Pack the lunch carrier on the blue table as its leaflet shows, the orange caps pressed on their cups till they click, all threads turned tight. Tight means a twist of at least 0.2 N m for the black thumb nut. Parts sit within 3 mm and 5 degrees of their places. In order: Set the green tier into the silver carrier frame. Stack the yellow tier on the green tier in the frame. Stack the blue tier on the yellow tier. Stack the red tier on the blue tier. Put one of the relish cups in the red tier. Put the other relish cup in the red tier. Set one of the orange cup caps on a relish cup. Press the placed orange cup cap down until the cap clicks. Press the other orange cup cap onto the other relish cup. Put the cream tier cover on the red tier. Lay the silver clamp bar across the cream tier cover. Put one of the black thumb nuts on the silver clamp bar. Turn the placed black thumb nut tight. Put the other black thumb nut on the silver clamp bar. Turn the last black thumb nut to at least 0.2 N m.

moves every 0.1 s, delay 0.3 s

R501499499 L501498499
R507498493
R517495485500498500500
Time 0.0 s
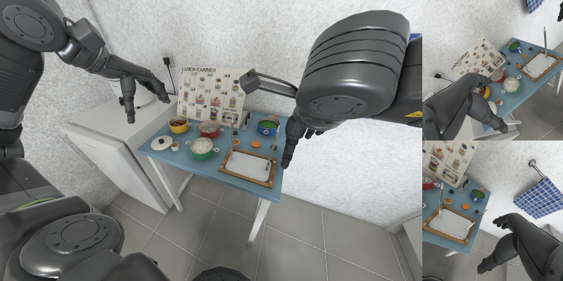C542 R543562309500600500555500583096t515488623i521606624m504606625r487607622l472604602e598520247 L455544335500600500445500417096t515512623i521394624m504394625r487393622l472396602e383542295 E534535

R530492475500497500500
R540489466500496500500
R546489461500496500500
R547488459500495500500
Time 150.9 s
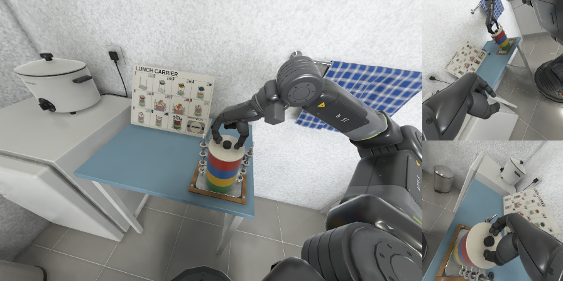C542 R518569326500600500411500545040t513518624i522573625m505573625r490543556l478541551e612551307 L387545253501600500431501428005t515468624i515438626m506457574r490460566l478461559e377539175 E469535

R501474499
R500459500500500500500e486487514
R500451500e481483517 Le501498499
R500446500e478481518
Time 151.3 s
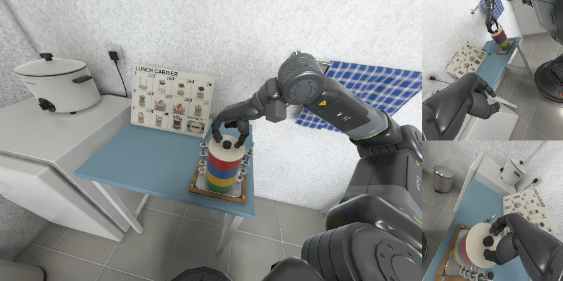C542 R518568326500600500411500545040t513518624i522574625m504574625r490543556l478541551e612551308 L387545253501600500431501428005t515468624i515438626m506457574r490460566l478461559e377539175 E469535

R500449499e477479516
R500456499e479481514
R501467499e483485510
R501482499e491492505
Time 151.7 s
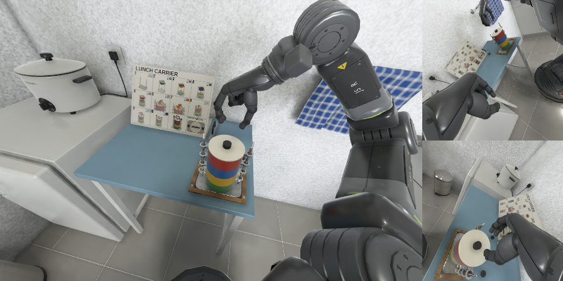C542 R518548326500600500411500545040t513518624i522574625m504574625r490543556l478541551e605545314 L387545253501600500431501428005t515468624i515438626m506457574r490460566l478461559e377538175 E469535

hold
hold
hold
hold
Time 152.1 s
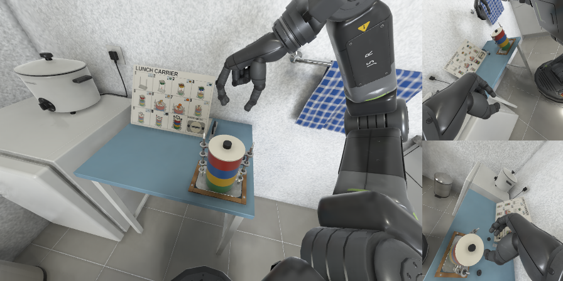C542 R518537326500600500411500545040t513518624i522574625m504574625r490543556l478541551e599539317 L387545253501600500431501428005t515468624i515438626m506457574r490460566l478461559e377538175 E469535

R500500499499500500500
R498501498498500501500
R494502496495499502500
R490504492491498504500
R485505488486498506500
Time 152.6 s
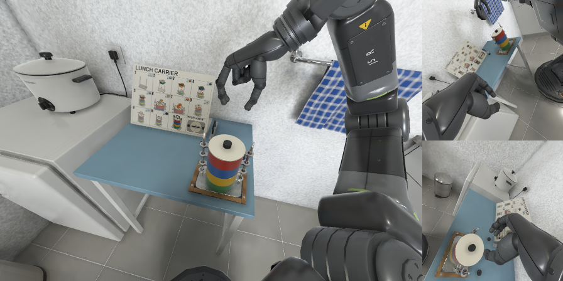C542 R518537326500600500411500545040t513518624i522574625m504574625r490543556l478541551e599539317 L387544253501600500430501428005t515468624i515438626m506457574r490460566l478461559e377538175 E469535

R481506485482498508500
R478504482477499510500
R475502479472499512500
R473499477466500512500
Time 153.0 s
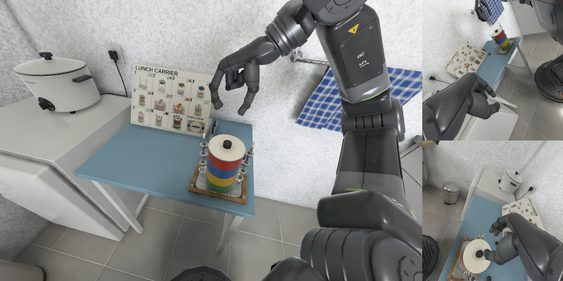C542 R513539322494599486410501543040t513518624i522574625m504574625r490543556l478541551e599540318 L387545253501600500430501428005t515468624i515438626m506457574r490460566l478461559e377538175 E469535

R473495477461501513500
R472489479455503513500
R473482485450506512500e497521504
R474477495445508511500e496524504
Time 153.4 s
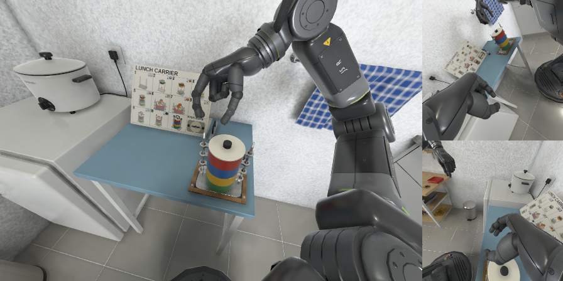C542 R503539312481584449409504541040t513518624i522574625m504574625r490543556l478541551e597544320 L387545253501600500430501428005t515468624i515438626m506457574r490460566l478461559e377538175 E469535

R475474508440509510500
R477474524435511508500
R479478541431513505500
R482488560425514503500
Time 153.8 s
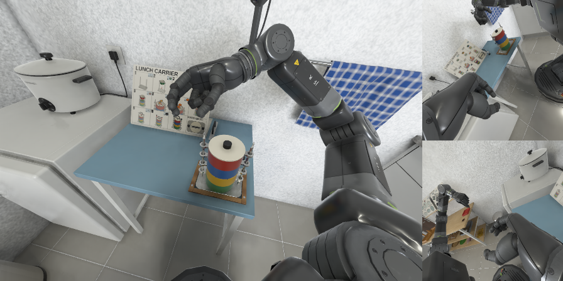C542 R493532306467539414410516541040t513518624i522574625m504574625r490543556l478541551e596552322 L387545253501600500431501428005t515468624i515438626m506457574r490460566l478461559e377538175 E469535

R484500575421515501500
R487512584420514500500
R488521585418512499500
R489528579418510499500
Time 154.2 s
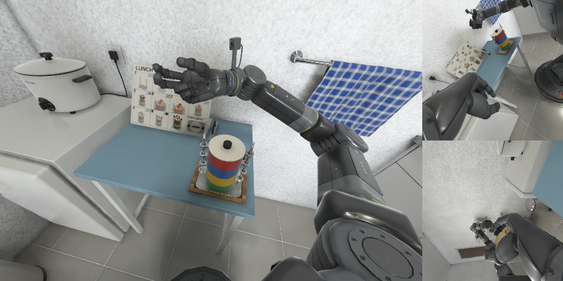C542 R483520320453455424414543528040t513518624i522574625m504574625r490543556l478541551e595561322 L387545253501600500431501428005t515468624i515438626m506457574r490460566l478461559e378538175 E469535

R488534567419507500500
R487540551422506500500
R487546536424505500500
R488549521427504500500
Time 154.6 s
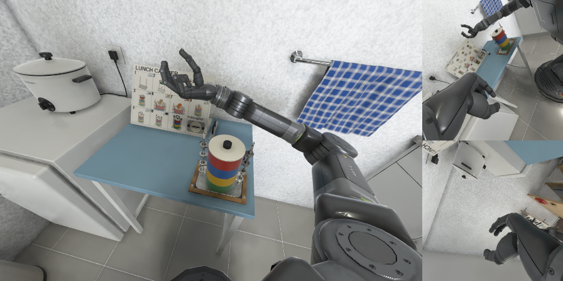C542 R478526356445417511416553485040t513518624i522574625m504574625r490543556l478541551e594569321 L387545253501600500431501428005t515468624i515438626m506457574r490460566l478461559e377538175 E469535

R490550509429506500500
R496547501434508498500e490491507
R505542497439511497500e494486506
R518535497444515496500e499482503
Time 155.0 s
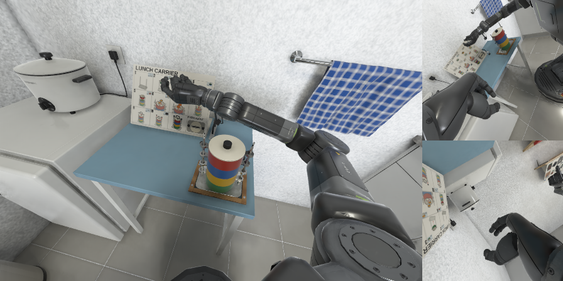C542 R472549376449479584414512451040t513518624i522574625m504574625r490543556l478541551e590569323 L387545253501600500430501428005t515468624i515438626m506457574r490460566l478461559e378538175 E469535

R528528498448519496500e502482501
R535520498452521496500e506481499
R537514497457522496500e506482499
R538509495461522496500e506484498
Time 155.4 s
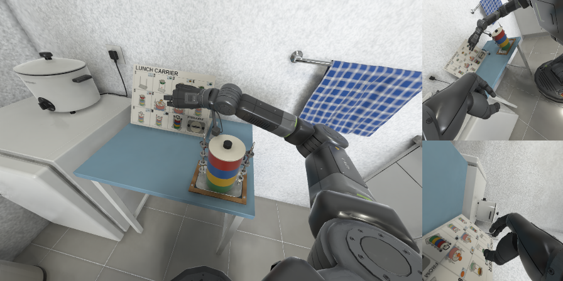C542 R476568376465550579406481470040t513518624i522574625m504574625r490543556l478541551e588565326 L387545253501600500430501428005t515468624i515438626m506457574r490460566l478461559e378538175 E469535

R536504492465521496500e507485497
R533501489469518496500e506487497
R529499488473516497500e505489497
R525497488477514497500e505491497
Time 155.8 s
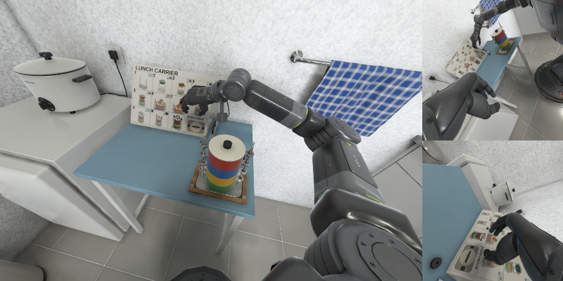C542 R491575373487588545403480511040t513518624i522574625m504574625r490543556l478541551e590558325 L387545253501600500431501428005t515468624i515438626m506457574r490460566l478461559e378538175 E469535

R520496488481512497500e505492497
R516496490485510498500
R512496492490507498500
R508498495494504499500
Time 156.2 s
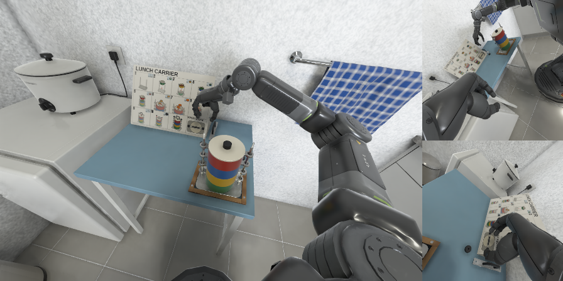C542 R502576367497599513407493536040t513518624i522574625m504574625r490543556l478541551e593554324 L387545253501600500430501428005t515468624i515438626m506457574r490460566l478461559e377538175 E469535

R504498497497502499500
hold
hold
hold
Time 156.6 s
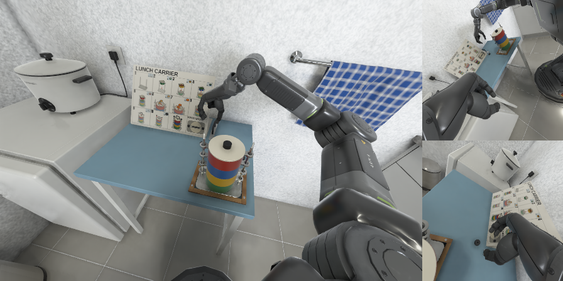C542 R506575365500600501411500545040t513518624i522574625m504574625r490543556l478541551e594553323 L387545253501600500431501428005t515468624i515438626m506457574r490460566l478461559e377538175 E469535

R503500509502498503500t502505500i502497500m502496500r500497510l501498509
R506503521503496507500t502506500i502496500m502495500
R510506534505493511500i502496500m502495500
R511508542506491513500t500504500i501496500r500500503l500500502
R513508548506491514500t500504499m500498499
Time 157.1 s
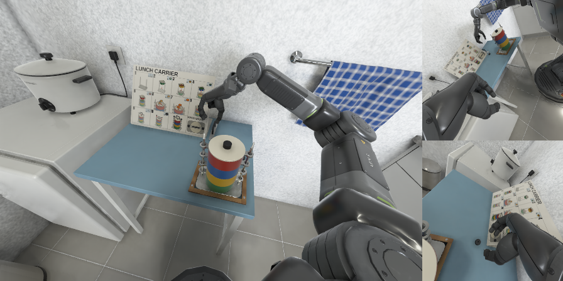C542 R506575365499600501410499545039t514519624i522573625m505573625r490542558l479541553e594553323 L387545253501600500431501428005t515468624i515438626m506457574r490460566l478461559e378538175 E469535

R513509549506491515500t500501500i500498500m500499500
R513510550506490516500t500503500i499498500m500498500
R513513548505490515500t501508499i499496499m500495499r500500498l500500498
R511521540504492513500t500500501i500501500m500501500r500499500l500499500
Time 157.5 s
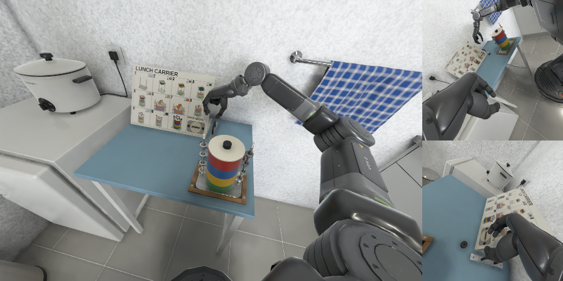C542 R509578381483598506408482534028t515525624i524568625m507568625r490540566l479539560e595557322 L387545253501600500431501428005t515468624i515438626m506457574r490460566l478461559e377538175 E469535

R508530530503494510500t500498500i500502500m500502500r500500501l500500501
R505531516r500500501l500500501e486513505
R502525507e494508501
R501514501t500499500
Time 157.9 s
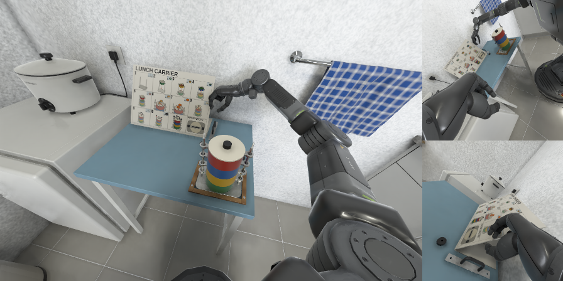C542 R513583399463593508410462521019t516531624i523565625m506565625r490540565l479539559e586563326 L387545253501600500431501428005t515468624i515438626m506457574r490460566l478461559e377538175 E469535

hold
R500501499m499501501
R500500500500500500500
hold
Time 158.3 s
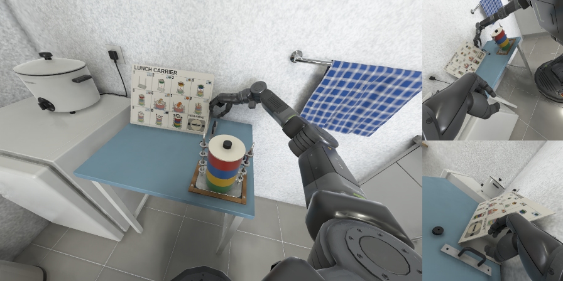C542 R514593404458591508411457518026t515527624i523568625m507567625r490540566l478539560e583567327 L387545253501600500431501428005t515468624i515438626m506457574r490460566l478461559e377538174 E469535

R500500500
hold
R500506500
R501517500500501499500
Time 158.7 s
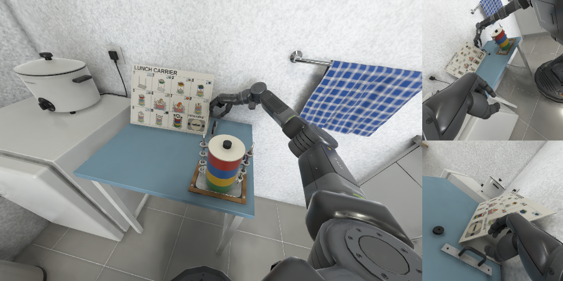C542 R514593404458590508411457517026t515526624i523568625m506567625r490540566l478539560e583567328 L387545253501600500431501428005t515468624i515438626m506457574r490460566l478461559e377538175 E469535

R501527500
R500528499
R500524498
R500519498
R500511499500501500500
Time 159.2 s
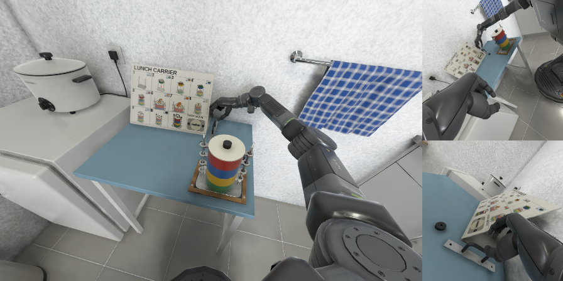C542 R514597404459591509411458518026t515526624i523568625m506567625r490540566l478539560e583570327 L387545253501600500430501428005t515468624i515438626m506457574r490460566l478461559e377538175 E469535

R500505499
hold
hold
hold
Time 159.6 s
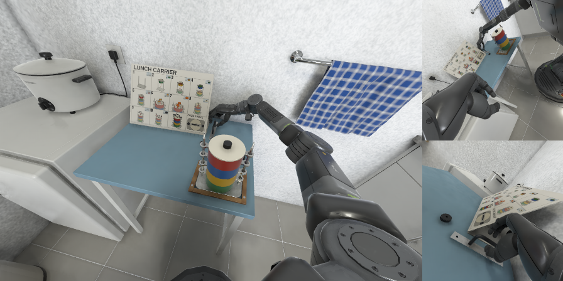C542 R514607403459591509411458518026t515526624i523568625m506568626r490540566l478539560e582573326 L387545253501600500430501428005t515468624i515438626m506457574r490460566l478461559e377538174 E469535

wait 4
Rt500504500i500496500m501494499
hold
Rt500504500i500496500m500495500
Rt500504500i500496500m500496500
Ri500496500m500496500
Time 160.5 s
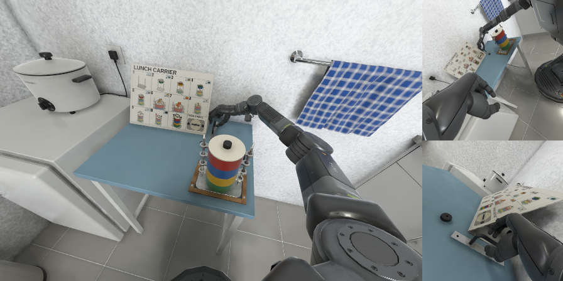C542 R514608403459591509411458519025t515527624i523567625m506567625r490540566l478539560e583573326 L387545253501600500431501428005t515468624i515438626m506457574r490460566l478461559e377538174 E469535

Rt500503500i500496500m500495500
Rt500504500i500495500m500495500
Ri500495500m500495500
Rt500499500i500495500m500499500
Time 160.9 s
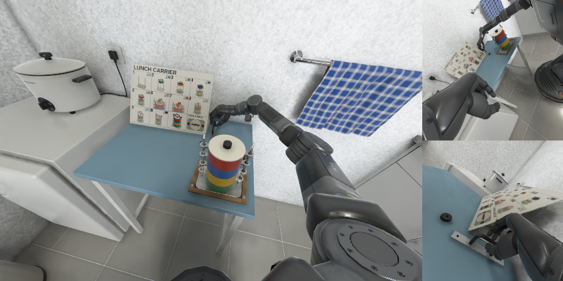C542 R514607403459591509411458519013t515532624i523561625m507559625r490540566l478539560e583573326 L387545253501600500430501428005t515468624i515438626m506457574r490460566l478461559e377538174 E469535

Ri500495500
Rt500503499i500499499m500498499
Rt500509498i500499499m500496499r500500498l501500499
Rt501514496i499497498m499494497r500500497l501500497
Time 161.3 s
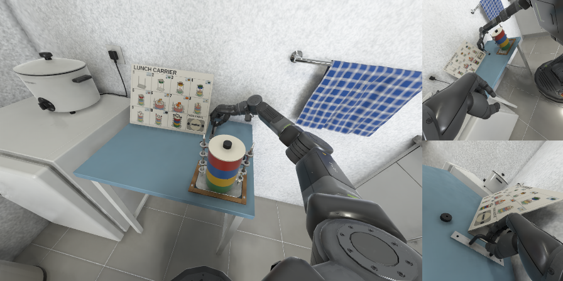C542 R514607403459591509411458519008t515533625i524556626m507556626r490540566l478539560e583573326 L387545253501600500430501428005t515468624i515438626m506457574r490460566l478461559e377538175 E469535

Rt501512497m499495498r500500497
Rt501510497m499494497r500500497l501500497
Rr500500497l501500497
Rr500500497
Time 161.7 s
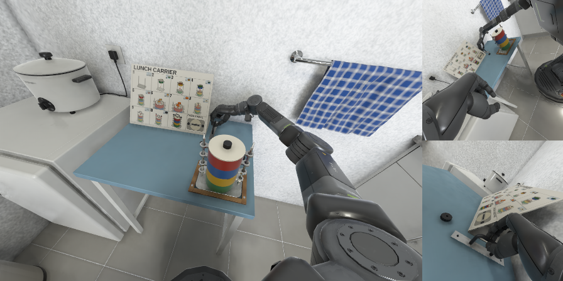C542 R514608403459591509411458519006t515535624i524556625m507556626r490540564l479539558e583573326 L387545253501600500430501428005t515468624i515438626m506457574r490460566l478461559e377538174 E469535

hold
Rr500501497l500500498
R501496499
R501486499
R500472499r499501498l500501499
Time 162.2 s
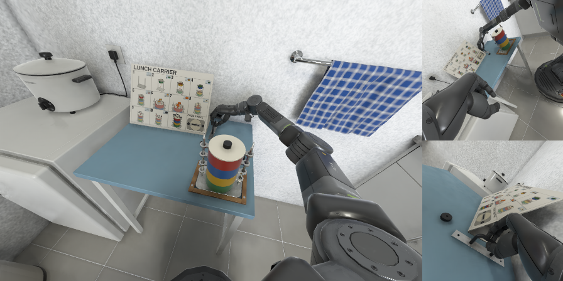C542 R514608403459591509411458519006t515535624i524556625m506555625r490540560l480539554e583573326 L387545253501600500430501428005t515468624i515438626m506457574r490460566l478461559e377538174 E469535

R500457499e503480503
R500447498
R500441495500502500500i499495498r500501499l500501499
R497441490500504500500
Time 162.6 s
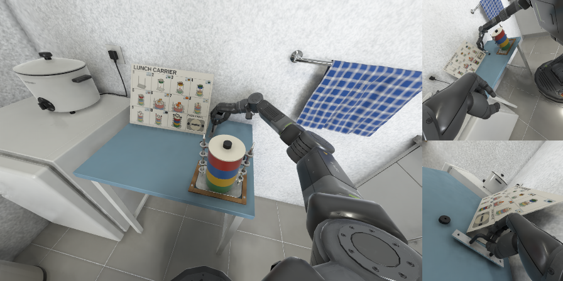C542 R514603403459591509411458519006t515535624i524556625m506555625r490541558l479539553e583572326 L387545253501600500430501428005t515468624i515438626m506457574r490460566l478461559e377538174 E469535

R495443484500508500500
R492445478500512500500
R490450470500516500500e528481485
R487453464500520501500e529479483
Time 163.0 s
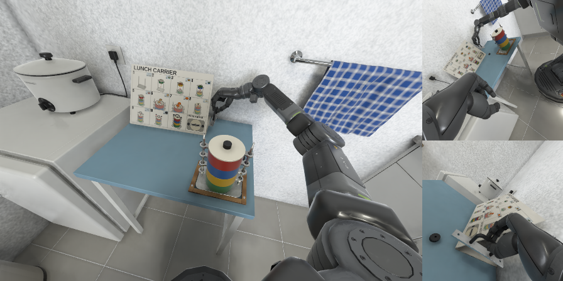C542 R514585403459591509412458520006t515535624i524556625m506555625r490542557l478541552e586563326 L387545253501600500430501428005t515468624i515438626m506457574r490460566l478461559e377538174 E469535

R485459459500523501500
R483462455500524501500
R482465454499524500500
R483468456499524500500
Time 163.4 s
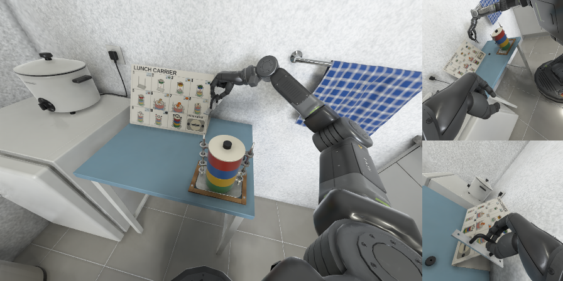C542 R510565394462591517416458535006t515535624i524556625m506555625r490542556l478541551e596556321 L387545253501600500430501428005t515468624i515438626m506457574r490460566l478461559e377538174 E469535

R486473464500521501500
R490480473500516501500
R495488485500509501500
hold
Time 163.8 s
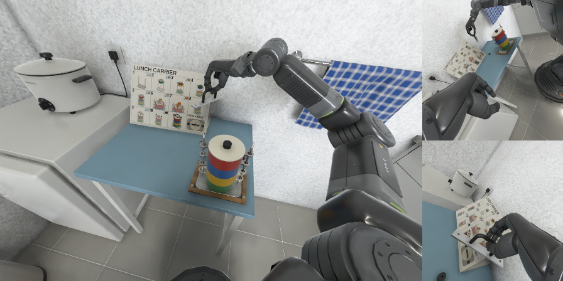C542 R503550376470591529434458562006t515535624i524556625m506555625r490542556l478541551e599550319 L387545253501600500430501428005t515468624i515438626m506457574r490460566l478461559e377538175 E469535

hold
hold
hold
B499500499
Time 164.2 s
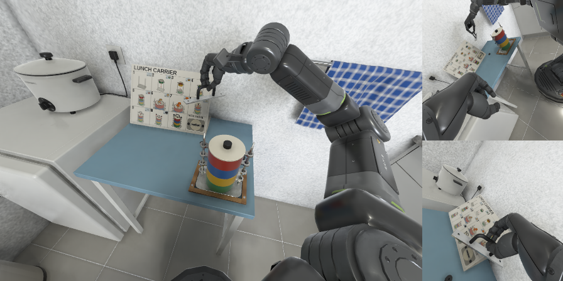C542 R501545369474590534445457571006t515535624i524556625m506555625r490542556l478541551e597547321 L387545253501600500430501428005t515468624i515438626m506457574r490460566l478461559e378538175 E469535

B491496491
B477490477
R504497497500501500500 B464486465
B460484460
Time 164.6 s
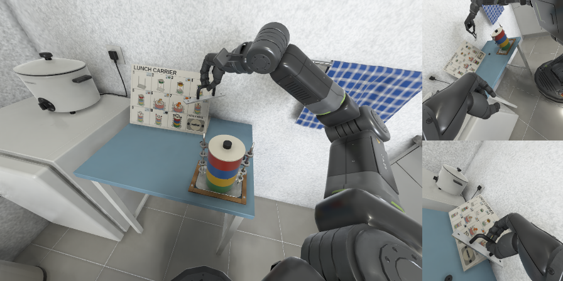C542 R501545369474590534444457571006t515535624i524556625m506555625r490542556l478541551e596547321 L387545253501600500430501428005t515468624i515438626m506457574r490460566l478461559e378538175 E469535

B465486465
B479491479
Rt500510497i499496499r500501499l500501500
hold
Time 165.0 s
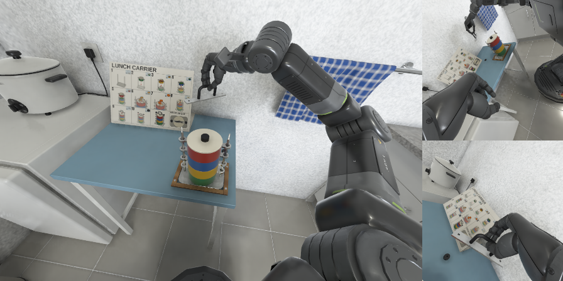C542 R502544368474591534445458572006t515535624i524556625m506555625r490542556l478541551e597547320 L388544252501600500430501428005t515468624i515438626m506457574r490460566l478461559e378538174 E469535

hold
hold
hold
R505497497
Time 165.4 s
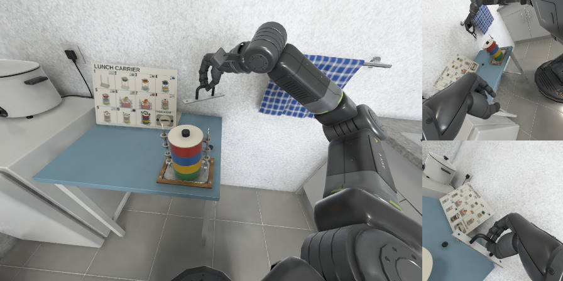C542 R500545370474591533445458572006t515535624i523556625m506555625r490543556l478542551e595547322 L386545253501600500431501428005t515468624i515438626m506457574r490460566l478461559e377538175 E469535

hold
hold
hold
hold
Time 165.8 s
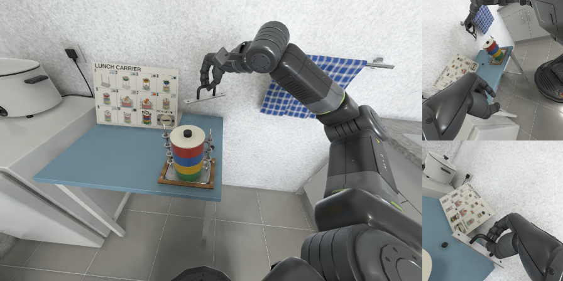C542 R501544369474591534445458572006t515535624i523556625m506555625r490543556l478542551e596547321 L387544253501600500430501428005t515468624i515438626m506457574r490460566l478461559e377538175 E469535

hold
R497497488500506500500
R492497477500513500500
R486496465500519500500
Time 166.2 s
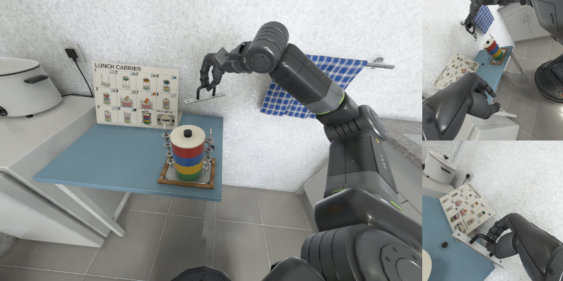C542 R501545369475591533445458572006t515535624i523556625m506555625r490543556l478542551e596547321 L387545253501600500431501428005t515468624i515438626m506457574r490460566l478461559e378538175 E469535

R483495460500522500500
R482494457500524500500
R483494456500525500500e444466516
R484494459500524499500e446458508
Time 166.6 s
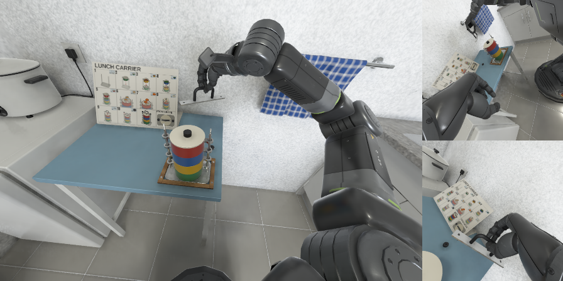C542 R498544362479591537456458579006t515535624i523556625m506555625r490543556l478542551e591545324 L387545253501600500430501428005t515468624i515438626m506457574r490460566l478461559e377538175 E469535

R485494461500522499500e454442495
R487495466500519499500e464433482
R491494471500517500500e472434474
R496496481500512500500e481455478
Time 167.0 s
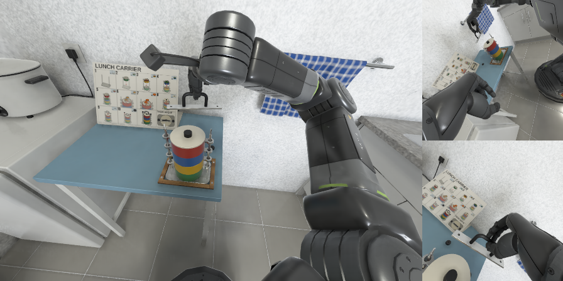C542 R492543347491591542483458589006t515535624i523556625m506555625r490543556l478542551e572534330 L387545253501600500430501428005t515468624i515438626m506457574r490460566l478461559e378538175 E469535

R499498491499506500500e489479488
Re497494496
hold
hold
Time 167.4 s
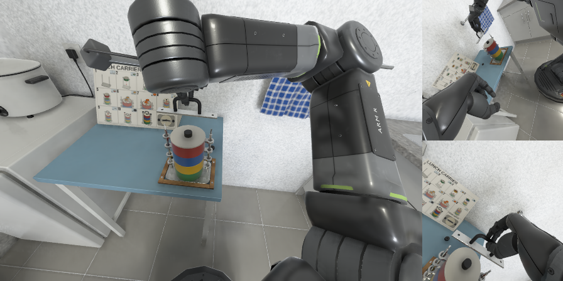C542 R488541336501590543503457590006t515535624i523556625m506555625r490543556l478542551e560511322 L387545253501600500430501428005t515468624i515438626m506457574r490460566l478461559e378538175 E469535

hold
R501499499
R502505500498500500500e503499499
R502511502496499500500e506497497
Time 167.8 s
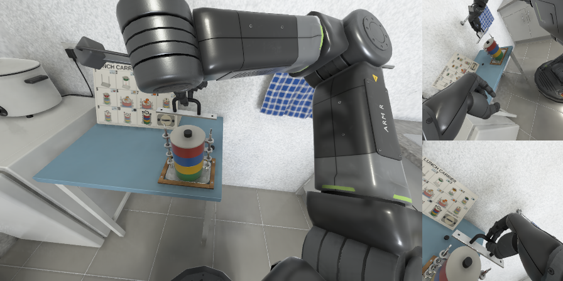C542 R488541335502591542504458591006t515535624i523556625m506555625r490543556l478542551e560509321 L387545253501600500430501428005t515468624i515438626m506457574r490460566l478461559e378538175 E469535

R503515503494499501500e508495495
R503515503495499501500e508494495
R502512501496499501500e505495496
R501508500e502495496
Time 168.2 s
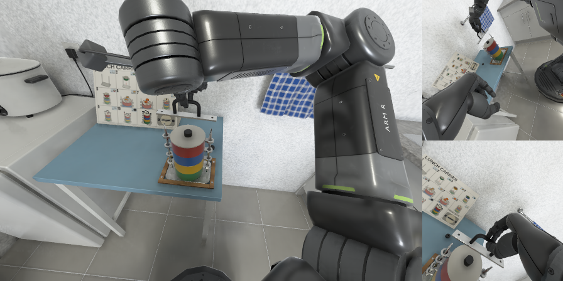C542 R488543335502592540504460592006t515535624i523556625m506555625r490543556l478542551e560508321 L387545253501600500431501428005t515468624i515438626m506457574r490460566l478461559e378538175 E469535

R501505499t499510497i499495498e501495496
R502505500e500496496
Re500497497
hold
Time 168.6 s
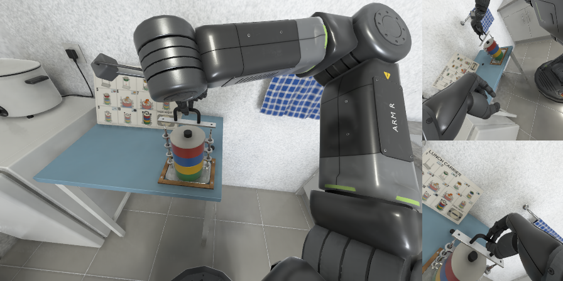C542 R488549336501594535503465594006t515535624i523556625m506555625r490543556l478542551e563507319 L387545253501600500431501428005t515468624i515438626m506457574r490460566l478461559e378538175 E469535

hold
hold
hold
hold
